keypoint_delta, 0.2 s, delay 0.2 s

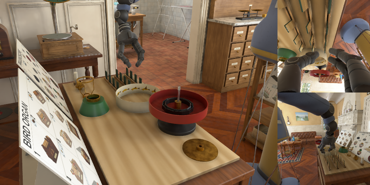R -28 366 1157, 25 83 -51, 91 -1 42, 28, tips 0 -26 177, 15 25 178, -15 24 178. Camera 493, 0 42 91, 100 0 0

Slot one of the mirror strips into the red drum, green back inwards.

R462527593505482476513483481t500501500i500500500m500500500
